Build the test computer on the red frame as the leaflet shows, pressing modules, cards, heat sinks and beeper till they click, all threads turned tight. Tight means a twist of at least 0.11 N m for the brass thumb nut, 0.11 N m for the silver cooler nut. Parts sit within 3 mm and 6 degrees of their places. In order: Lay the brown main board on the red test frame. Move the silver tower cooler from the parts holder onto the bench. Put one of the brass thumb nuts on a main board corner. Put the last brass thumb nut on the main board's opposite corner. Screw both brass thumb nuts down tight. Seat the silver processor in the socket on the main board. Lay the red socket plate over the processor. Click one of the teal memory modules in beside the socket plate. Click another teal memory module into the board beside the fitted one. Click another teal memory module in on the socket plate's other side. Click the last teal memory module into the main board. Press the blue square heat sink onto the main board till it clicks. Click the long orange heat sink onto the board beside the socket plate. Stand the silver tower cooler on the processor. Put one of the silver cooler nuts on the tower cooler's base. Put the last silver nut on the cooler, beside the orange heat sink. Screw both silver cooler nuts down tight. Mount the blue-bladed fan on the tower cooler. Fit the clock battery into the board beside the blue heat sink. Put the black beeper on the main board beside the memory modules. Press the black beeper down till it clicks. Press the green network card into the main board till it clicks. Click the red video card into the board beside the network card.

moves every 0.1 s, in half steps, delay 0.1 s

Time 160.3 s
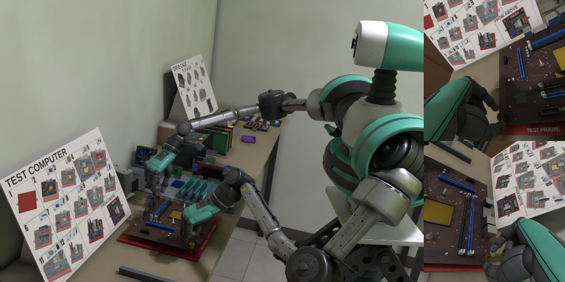C521 R473677581499600498434498425009t515529625i515564626m507543574r490540566l478539559e564604622 L504677513497600499600503509009t515470625i516437625m506457574r490460566l478461560e567642439

R500512500 L500512500
R500508500 L500508500
R500504500
hold
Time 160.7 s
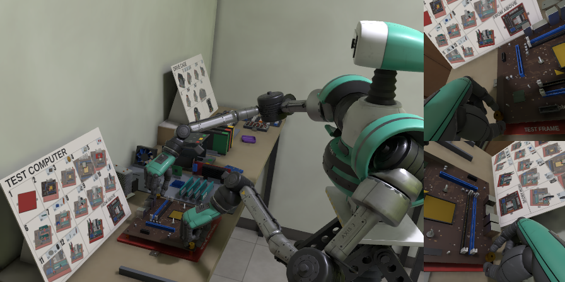C521 R473679581499600498434498425009t515529625i515564626m507543574r490540566l478539559e564605622 L504679512497600499600503509009t515470625i515437625m506457574r490460566l478461560e568642439

L500500500
hold
Rt500503500i501496500 Lt500495500i500503500
R500498500503500501500t500506500i501494500 Lt500493500i500505500
Ri501493500 L501500502503500501500i500505500
Rt500506500i500498500 Li500500499
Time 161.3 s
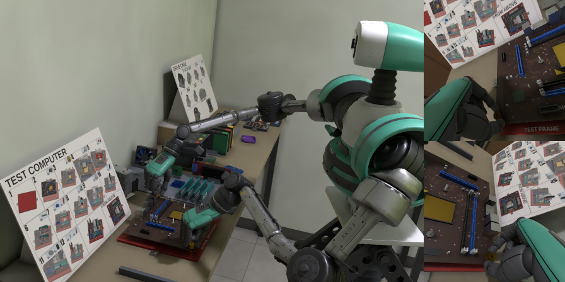C521 R473679581499600499434498425004t515533625i516560626m507543574r490540566l478539559e564605622 L504679513497600499600503509004t515466625i515438626m506457574r490460566l478461560e568642439

R501500502500504500500t501507498i501491497 L502500499500506500500t501488496i502513496m500500499r500500499l501500499
R501500502500526500500t502518493i503480492m500500497r500501498l501500498 L502500499500528500500t502478491i504523491m500500497r500500497l501500497
R501500502500550500500t504528487i506470485r500500497 L500500500500550500500t502482493i504521493
R503500501500560500500t504530486i506468484m500500497r500500497l501500497 L502498499500560500500t501486495i503517494m500500497r500500497l501500497
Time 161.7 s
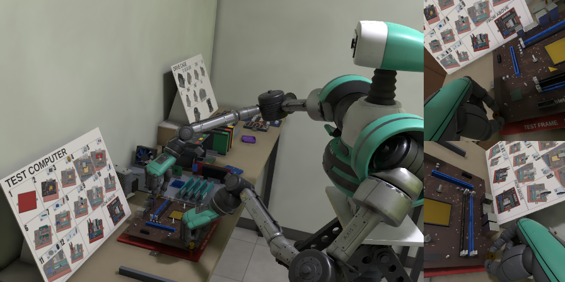C521 R473679581499600499418499443002t513535624i516559626m507544571r490540564l479539558e565603624 L504679513497600500599503484001t517464624i516440626m506456571r490460563l479461557e568641434

R503498501500562500500m500500497r500500497e512490514 L501498497500560500500t500482493i504520492m500500497r500500497l501500497e493468447
R499498503499554503500m500500497r500500497l500500498 L500498500500554500500t499478491i503524490m500500497
R498498504499544503500t506525489i504472486m500500497r500500497l500500498 L501498502500544500500t499475489i504527488m500500497r500500497l500500498
R499498506500528500500t508528487i504470484m500500497r500500497l500500498 L498498497501526502500t500473487i499525487m500500497l500500498
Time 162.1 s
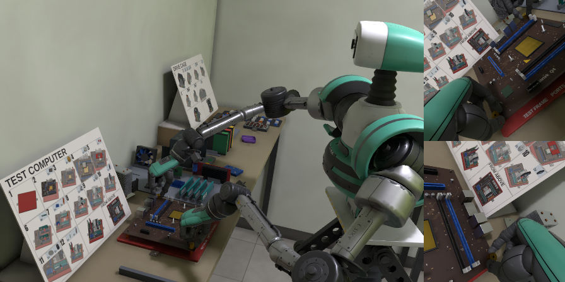C521 R473679580497600499403497475000t511536623i518558626m507544568r490540560l479540555e567602626 L506679513498600500587502451000t515459623i520456620m506456568r490460560l479461554e567635426

Rt509528487m500500497l500501498 Lt502476488i499511494m500500497r500499497l500500498
Rt510528487m500500497r500501497l500501498 Lt505475488i502514492m500500497l500499498
Rm500500497l500501498 Lt506474488i502514492m500500497
R500500500500500500500 Li502515492m500499498r499499499l500499499
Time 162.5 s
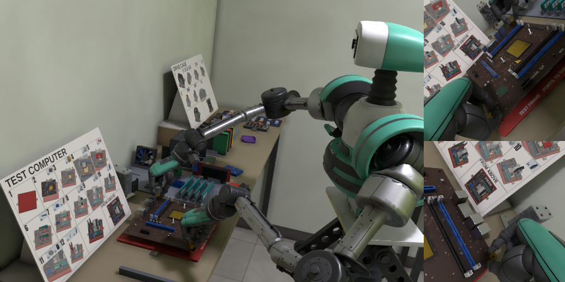C521 R473679580497600499403497477000t511536623i518558626m507544564r490541557l478541552e567603626 L506679514498600501586503449000t511460623i518456620m506456564r491459557l479460552e567635425

Rt512528487m500501498r500501499l500501499 Lt507473487l500499499
R498500501 L487496492t508472487i503515491m500499499r499499499
Li503515491r500498499l500499499
R499500498500500500500t512528487i504471485r499501499
Lt508471487
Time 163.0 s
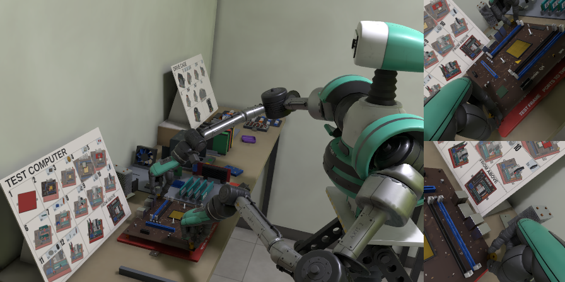C521 R473679579497600498403496477000t514536624i517557625m507545562r490542556l478542551e567603626 L506679514498600501586503449000t511460623i518456621m506455563r490457556l478458551e567635425

Rt513529486
Rt498518491i504478488r500501500 Lt508472486i504514491
Rt496515492i504479488 Lt507472486
Rt497514492i504480489 L486496490
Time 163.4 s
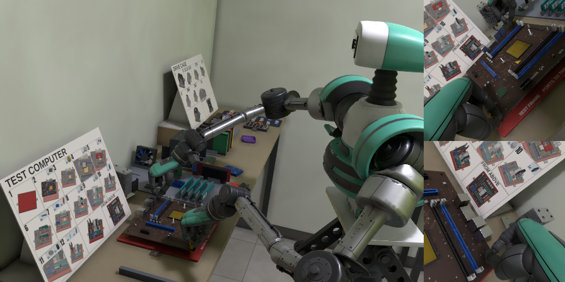C521 R473679579497600498403496477000t524547620i517551623m507545562r490543556l478542551e567603626 L506679514498600502586503449000t510460623i518456621m506455563r490457556l478458551e567635425

R499500513t495507495i502486493m500500502r500500501l500499501 L486490490t504502501i499491505m500501512r500503510l501503509
R497500514503502498500t493492501i499502500m500499507r500498504l501498503 L486482490
R497500517t492480503i497514503r500499506l501498507 L486470490i499492504
R497498517t494480504i497516504m499499508r500499504l501499504 L486462493t505492498i499496501m500500502
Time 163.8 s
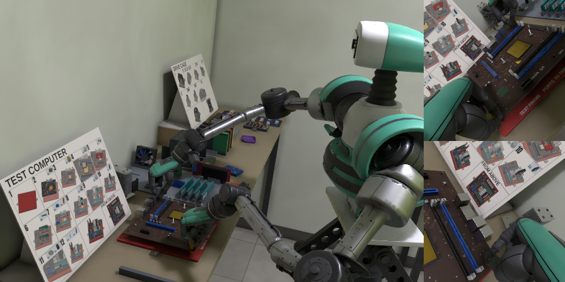C521 R473679580497600500403497477002t518535621i516560626m507544569r490541561l479539556e567603626 L504675512497600501586503449000t512463624i518450624m506456574r490460566l479462559e566634424

R497494514t496486503i497515503 L494478499t506479493i502510495m500500497r500499498l500499498
R500490500r500500502l500500502 L499492503t505471487i504523487r500500497l501500497
Rt499500501i499502500m500500502r500500502 Lt505472486i502525485m500500497r500500497l501500497
Rr500500502 Lt506476488i500522487m500500497r500500497l501499497
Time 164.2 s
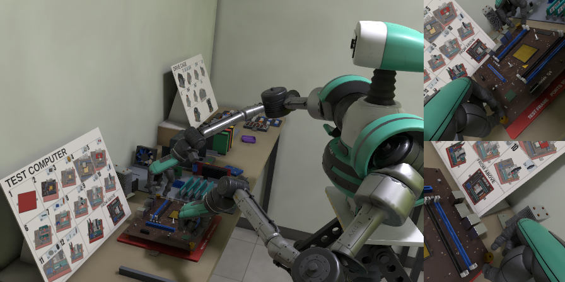C521 R473678581498600500403498478016t516526624i514569627m506543573r490541563l478539558e567602626 L504673513497600501586503449000t510447619i519459620m506456571r490460563l479461557e565633424

R502498499t500502500r500500502l500500501 Lt508485492i502514491m500500497r500500497l501500497
Rt500502500i500499500 Lt507489495i502509495m500500497r500500497l500500498
Rr500499501 Lt506496499i501502500m500500497r500500497l500500498
R500496500r500499501 L501500502t505504502i500495504m500500497r500499497l500500498
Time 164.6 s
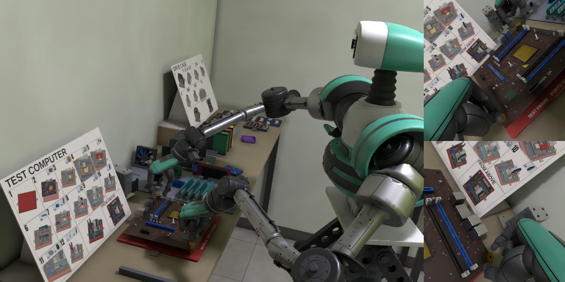C521 R473677581498600500403498478013t516528624i514569627m506543574r490541565l478539559e568602626 L504673513497600501586503449000t509448619i519459620m506455568r490460559l479461554e565633424

R500482500 L507500503t504509504i499491505m500500497l500499498
R501472502 L509502503501502497500t503507503i499493504m500500497l500499499
R499480503 L507502503i500495502m500500499r499499500l500499500
L503500501500500500500t504502501i501497501m500501501r499499502l500499502
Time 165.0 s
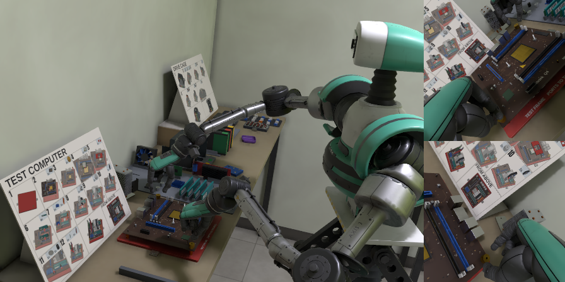C521 R473673581497600500403497478013t516528624i514569627m506543574r490540566l478539559e568601627 L505674513498600501586502449000t509452621i519455624m506455565r490459557l479460552e566633424

Lt503503501m500501504r500500503l500500503
L500500500m500501505r500501504l500501503
Ll501501503
Rt499501501 Lt502502501i502494502r500500502
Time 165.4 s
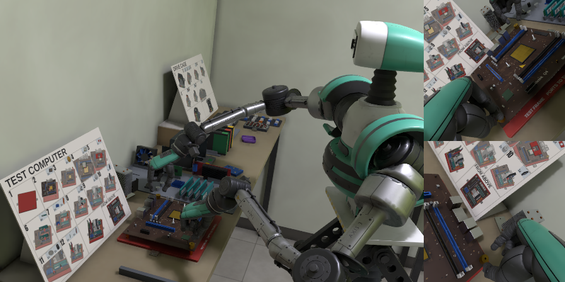C521 R473674581498600500403498478013t516528624i514569627m506543574r490540566l478539559e568601627 L505674513498600501586502449000t509453620i520456623m506457570r490459562l478460556e566633424

Lt499514504i500481505m500500501
Lt500530505i499459505m500500502r500500502
Lt500547503i501448502m500500503r500500502l500500502
Lt503542499i499458497m500500503r500500502
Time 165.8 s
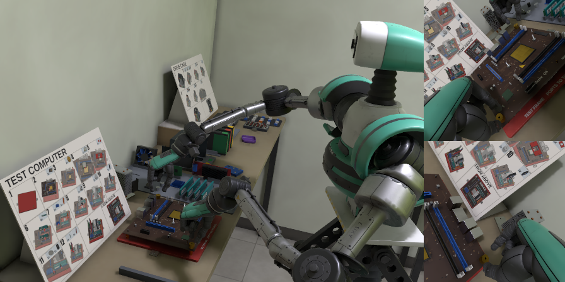C521 R473674581498600500403498478012t515529625i514569627m506543574r490540566l478539559e568601627 L505674513498600501586502449039t509489626i520413629m506457572r490459564l479460558e566633424

Lt505529497i498476496r500500502
Li497487496l500500501
Lt502508498i497493497m500500501
Lt501504500
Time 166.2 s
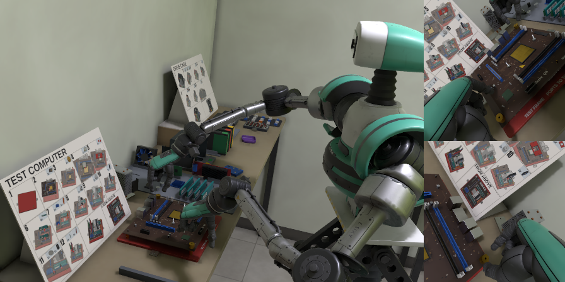C521 R473674581498600500403498478012t515529625i514569627m506543574r490540566l478539559e568601627 L505674513498600501586502449070t513511623i517395624m506457574r490459565l479461559e566633424

Lt501502500
Rt500496501i499505501
Rt500485502i499518500 Lt501500500
Rt500471501i500530498 Li499500500
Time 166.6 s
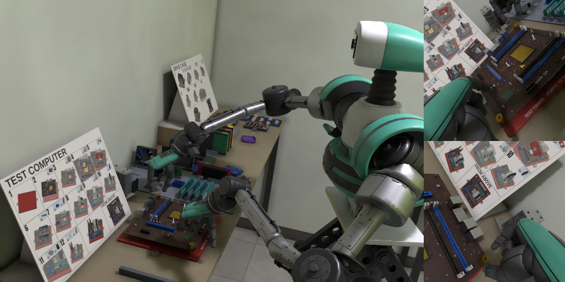C521 R473674581498600500403498478020t515524626i514575628m506543574r490540566l478539559e568601627 L505674513498600501586502449071t514512623i516394623m506457574r490459565l479461559e566633424

Rt500465498i500532495
Rt500473496i501522495
Ri501510497
Ri501503499
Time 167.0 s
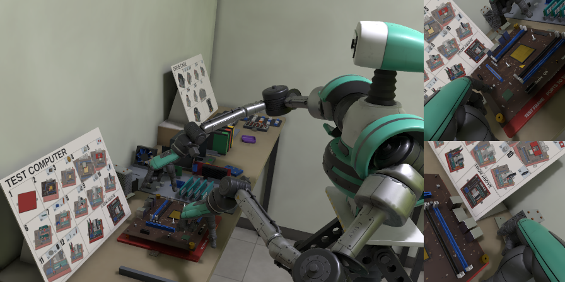C521 R473674581498600500403498478071t515489623i514607623m506543574r490540566l478539559e568601627 L505674513498600501586502449072t515512623i516394623m506457574r490459566l479461559e566633424

hold
hold
Ri500499500
hold
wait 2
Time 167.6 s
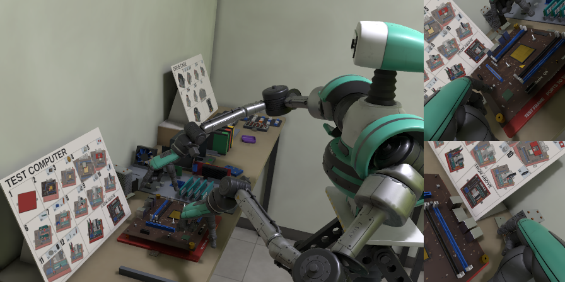C521 R473674581498600500403498478073t515487623i515606623m506543574r490540566l478539559e568601627 L505674513498600501586502449072t515512623i516394623m506457574r490459566l479461559e566633424

hold
R500502500500494500500t500503501i500489502 L500500500500496500500t500492502i499510502
R500502500500490500500t500508501i500484502 L500500500500492500500t500486502i499515502
R500504500500488500500t500512501i500482495 L500500500500490500500t501485500i500517495
R498504501500488500500t500511500i500486488 L499500498500488500500t500488495i500513490
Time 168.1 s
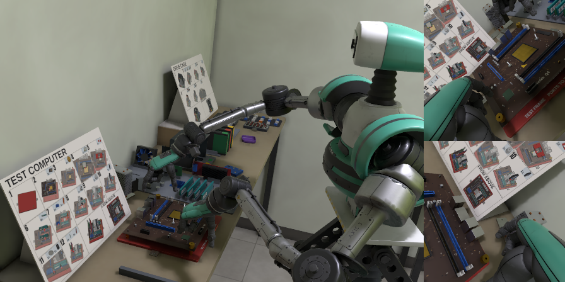C521 R473674581498600500404498472056t515495624i515590624m506543574r490540566l478539559e568601627 L505674513498600501588502453051t515499625i515410624m506457574r490459566l479461559e566634425

R500504500500490500500t500510498i501488484 L499500498500488500500t500490489i501511483
R500504500500490500500t501511492i502490489 L500500500500490500500t500489484i501510488
R501504502500488500500t501513483i502490494 L500500500500490500500t501490487i502510493
R501504502500488500500t501510485i501490499 L499500498500488500500t501488492i501510498
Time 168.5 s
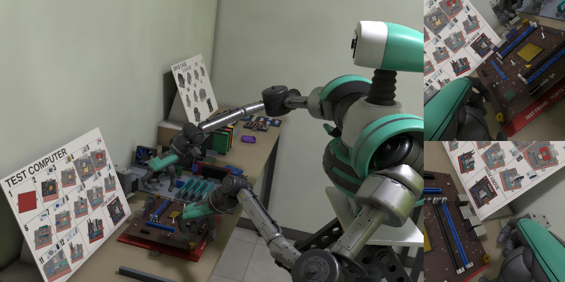C521 R473675581498600499407498463030t516514612i517573608m506543574r490540566l478539559e568601627 L505674513498600501592502462027t516483608i517426608m506457574r490459566l479461559e566635427

R500504500500490500500t500510490i501489500 L499500498500488500500t501490497i501511500
R500504500500490500500t501510497i501495500 L500502500498490501500t501489499i500505500
R500504500500488500500t501511499i500495500 L500502500498490501500t501492500i501505500
R500504500500488500500t501509500i500498500 L499502498500488500500
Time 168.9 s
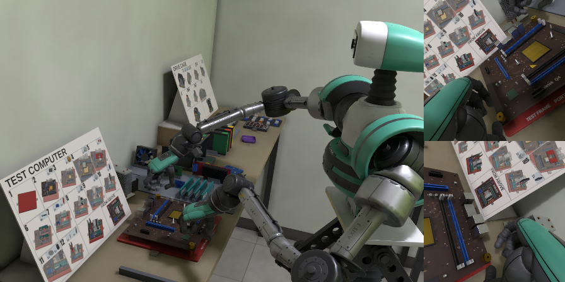C521 R473677581498600499411498455013t517525607i517564608m506543574r490540566l478539559e567602626 L505674513497600500595503469010t517471607i518435608m506457574r490459566l479461559e566637428

R500504500500488500500t501507500i500498500 L499500498500488500500t500502500i500501500
R500504500498490501500t500497499i501497499 L500500500500490500500t500501498i501505498m500500499r500500499
R500504500498490501500t500502498i501492497m500500498r500500498l501500499 L500500500500490500500t500501500i500501500m500499500r500501501
R500504500500488500500t500501500i499500500m500501500r500500501l501500500 L499500498500490500500t500499500i500501500
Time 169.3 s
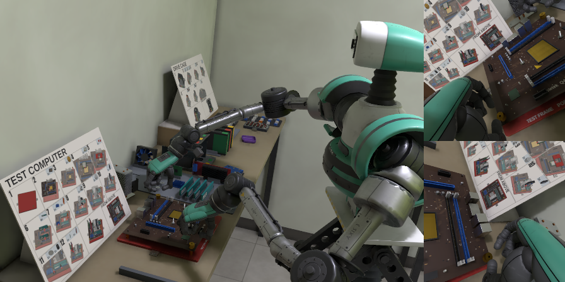C521 R472678581498600499415497448008t517529606i518559606m506543573r490540565l479539559e567603626 L505675513497600501597503477009t517472606i518438607m506456574r490460566l479461559e567638430

R500504500502488499500i499502501r500500501 L499500498500488500500t501493498i501506498m500500498r500500499l500500499
R500504500500490500500t500501500m500500501r500500501l500500501 L499500498500488500500t500498500i499499500m499500500r500499500l500500501
R498502501500494500500t500501500 L500500500500490500500t500498500i500501500l501500500
Ri500501500 L500502500498490501500t500502502i499496502m500500501r500500501l501500501
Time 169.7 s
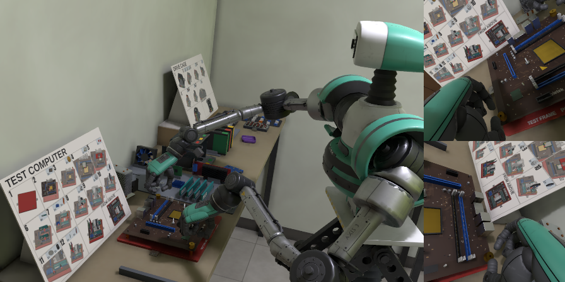C521 R472678581498600499418498443007t517531606i518562608m506543574r490540566l479539560e566604625 L505675512498600501599503484006t517468606i518439607m506456574r490459566l479461559e567639432

L500502500498488501500t500501501
L500500500500488500500
L500500500500490500500
L499502498500490500500
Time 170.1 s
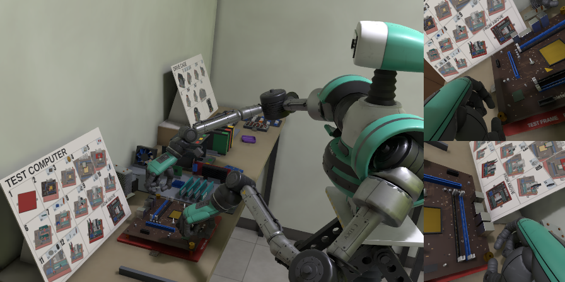C521 R472678581498600499418498443007t517531606i518563608m506543574r490540566l479539560e566604625 L504675512497600500600503494007t517469607i518437608m506456574r490460566l479461560e567640434

L499502498500490500500
L499502498500490500500
L500502500500488500500
L500504500500488500500
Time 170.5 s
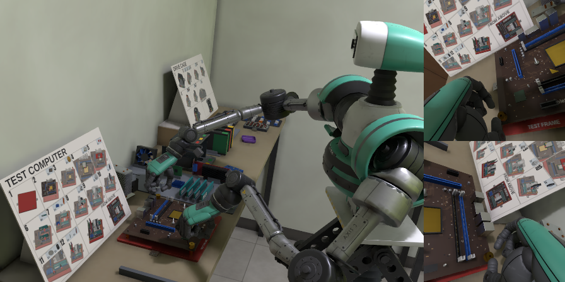C521 R472678581498600499418498443007t517531606i518563608m506543574r490540566l479539560e566604625 L504676512497600500600503501007t517469607i518437608m506456574r490460566l479461560e567641436

L500510500500492500500
L500514500500496500500
L500510500
hold
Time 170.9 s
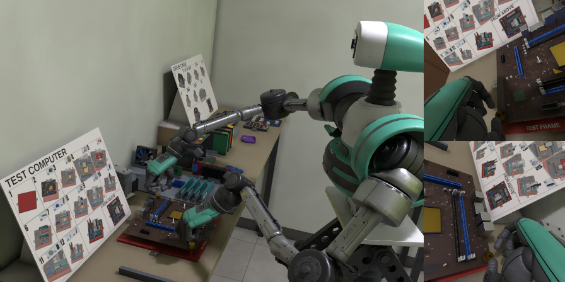C521 R472678581498600499418498443007t517531606i518563608m506543574r490540566l479539560e566604625 L504678512497600500600503505007t517469607i518437608m506456574r490460566l479461560e568642437

hold
hold
R501508502i500499500 L500508500497498499500
R501516502 L499516498
R500520500 L498518501e499498498
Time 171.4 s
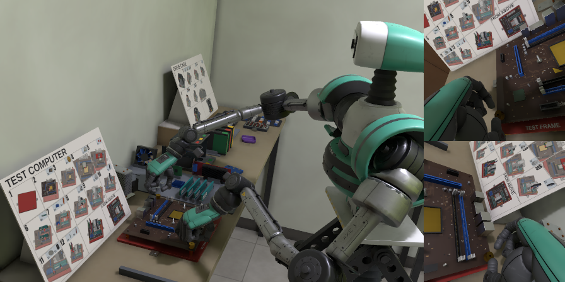C521 R472680581499600499418498443007t517531606i518563608m506543574r490540566l479539560e566605624 L504680512497600499600503506007t517469607i518437608m506456574r490460566l479461560e568642438

R499516498 L500516500
R501512497 L500512500
R501508502 L500508500
R501504502 L500504500
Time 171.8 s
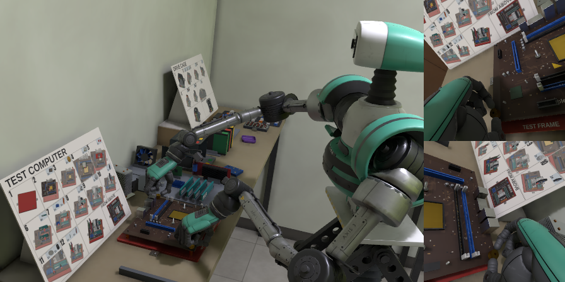C521 R472683581498600499418498442007t517531606i518563608m506543574r490540566l479539560e566606624 L504683512497600498600503506007t517469607i518437608m506456574r490460566l479461560e568642438

hold
hold
hold
Rt500505500 Lt500495500i501505500
hold
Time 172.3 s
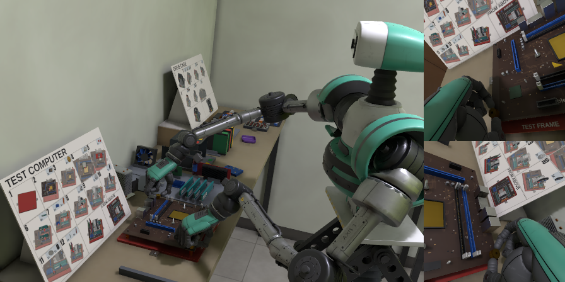C521 R472683581498600499418498443006t517532606i518563608m506543574r490540566l479539560e566606623 L504683512497600499600503506006t517468607i518438608m506456574r490460566l479461560e568642438

Li501505500
R500500500t501502498i501495498 Lt500497498i500504497r500500499
Rt501510493i502487493m500500498r500500497l500500498 Lt501488493i502513492m500500498r500500497l500500498
Rt502519488i504480487m500500497 Lt503480487i504520486m500500497
R501500502499514498500t503521487i505479487m500500497r500500497l501500497 L502498499500516500500t503478486i505521485m500500497r500500497l500500497
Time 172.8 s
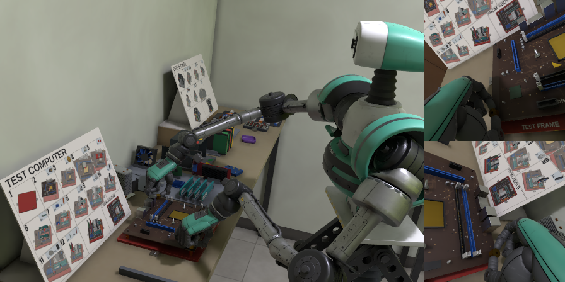C521 R472683581498600499418498443003t518535605i518561607m506543572r490540564l478539558e566606623 L504683512497600498600503506003t517466606i518440608m506456572r490460564l479460558e568642438

R503500501499538498500t503522486i505479486m500500497r500500497 L502498499502546499500i505521486m500500497r500500497
R503500501500554500500t503518489i504482489m500500497r500500497l501501497 L500500500502568499500t502483490i504518489m500500497r500500497l501499498
R503500501500562500500t504519489i504481489m500500497r500500497e508506504 L501500502503576501500t500484491i504517490m500500497r500500497l501499498
R501500502500560500500t505521487i504479487m500500497r500500497l500500498 L501498504501572502500t499482489i504519488m500500497r500500497l500499498
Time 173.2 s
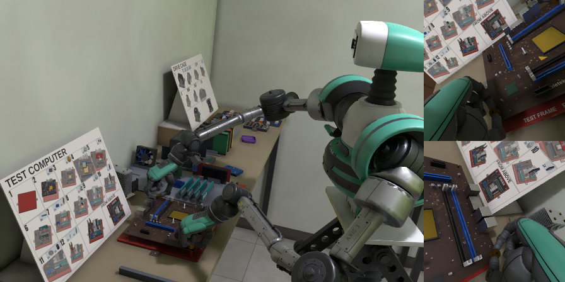C521 R473683581499600499403498474002t515535606i518561608m506543568r490540561l479540555e567605625 L504683512498600500593502463002t521465606i518440608m506456568r490460561l479460555e568637427

R501500502500552500500t506522486i505478486m500500497l500500498 L499498503500562500500t499480487i505521486m500500497l500500498
R501500502500536500500m500500497r500501497l500500498 L501498502502544499500t498478485i505523483m500500497r500499497l500500498e486470476
R501500502500518500500t508522485i504478485m500500497l500501498 L500498500503520501500m500500497l500500498
R501500502500506500500m500501498 L501498502501506502500m500499498l500499498
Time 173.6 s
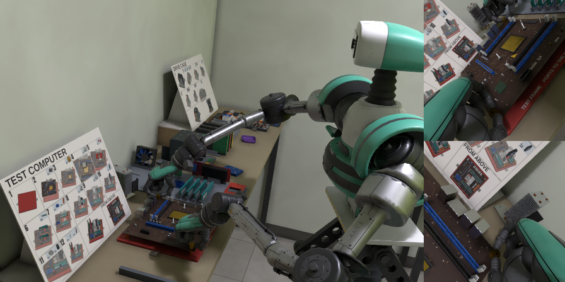C521 R473683581498600500400498501002t513535606i518561608m506543564r490541557l479540552e567607624 L503683512498600501577502436002t523465607i518440609m506456564r490459557l479459553e565631422

Lm500499498r499499499
Rm500501499r499501499l500501499
R501500502500500500500t505513493i502487493r500501499 L501500502t497487493i503514492r500499500
R501502502500496500500t500501499i500498499m500499500r500500501l500499500 L501500502500496500500t499499499i500502499m500501501r501500500
R501502502500482500500t500499500i500501500r500499501l500499501 L501500502500478500500t500501500i499499500
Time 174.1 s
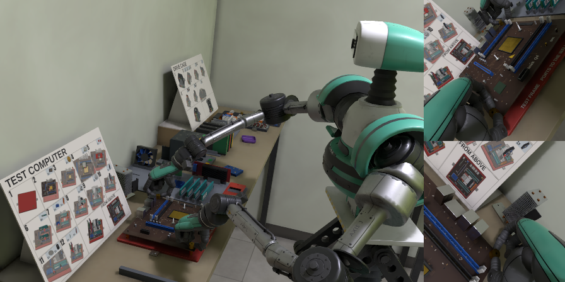C521 R473683581498600500400498500002t513535606i518561608m506544563r490542556l478541551e567607624 L504683512498600501577502436002t522465607i519439609m506455563r490458557l478458551e565631422

R501502502499458498500t500498500i500502500 L503500501500448500500t500502500i499498500r500501500
R500502500499442498500 L502500499500428500500t501503501i500497500
R500500500500438500500e491480501 L502500499498424501500t501502500
R499498498499442503500t500499500 L502500499498430501500t500501500
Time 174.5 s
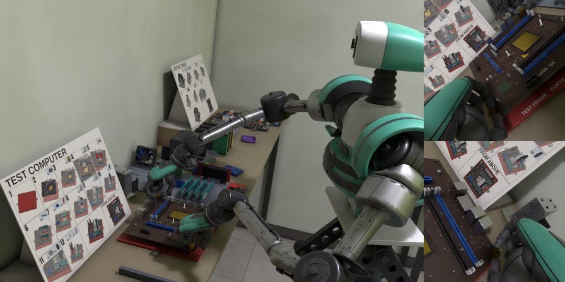C521 R473684582499600499405499469005t513534606i518563608m506543563r490541557l478540552e566604625 L504683512498600501595502470006t523467607i518437609m506456564r491459557l478459551e568639430

R497496499498456504500 L500498500498446501500e498520547
R499496498498472501500 L500498500498464501500
R499496498498486501500 L500500500498480501500t498500500m500500505r500502503l500500503
Lt497501499i500501499m500500506r500501506l500501504
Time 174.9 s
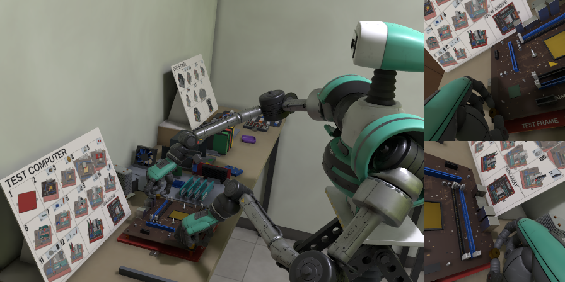C521 R472683581498600498418498443006t513533606i518563608m506543563r490541557l478540552e566605623 L504683512497600500600503506006t522468607i518436609m506456565r491460557l478459552e568642437

Lt496501500m500501507l501503504
Lt497501500m500500506l500502504
Rt504503500i500496500m500500511r500499509l501499508 Lt497497500i500504500m500500505r499500504l500501504
Rt504504500i500495500 Lt499495500i501505500
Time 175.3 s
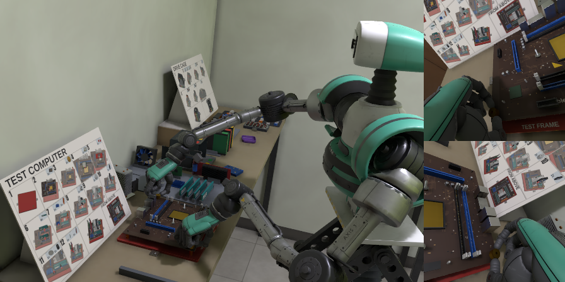C521 R472683581498600498418497443005t513533606i518563608m506543564r490541558l478540552e566605624 L504683512497600499600503506006t518468607i518437608m506457573r491460563l479461557e568642437

Rt503502500i500500499 Li500501500
R502500499t503508496i502491495m500501501r500501500l501500500 L502498499t501497498i501505497
Rt503517490i504483489m500500497r500500497l500500497 Lt501488493i502514492m500500497r500499498l501500498
Rt504522485i505478485l501500497 Lt502480487i504521486r500500497
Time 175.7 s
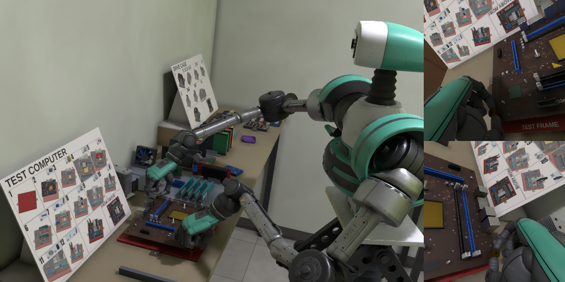C521 R472684581498600498418497443002t516535606i518561608m506543572r490540564l479539558e566605624 L504683512497600499600503506002t518465606i518439608m506457574r490460565l478461559e568642437

R502498499502504499500m500500497r500500497l501500497 L500500500500508500500t503479486i505522485m500500497l501499497
R503500501502526499500i505478485m500500497r500500497 L500500500501534497500t503480487i505521486m500500497r500500497
R503500498502548499500m500500497l500500498e508494509 L500500500501560497500t502482489i504519488m500500497r500500497l501499498
R502500499502558499500m500500497r500500497l500500498 L498500501500572500500t500482489m500500497l500500498
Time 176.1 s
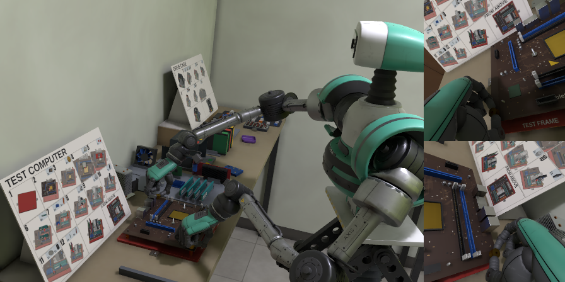C521 R472683581499600499411498454002t515535606i518561608m507543569r490540561l479539555e566604624 L504683512498600499599502490002t520465606i518439608m507457570r490460562l479460556e568640432

R502500499500562500500 L499500503501574502500t498487492i503515491m500500497r500499497l500500498
R501500502498556501500m500500497r500501497l500501498 L499498503503566501500t497488493i503514492m500500497l500500498
R501500502501546502500 L500498500502554499500t497486491i503516490m500500497r500499497l500499498e484464470
R501500502501528502500 L499498498500532500500t498483490i501517489m500500497l500499498
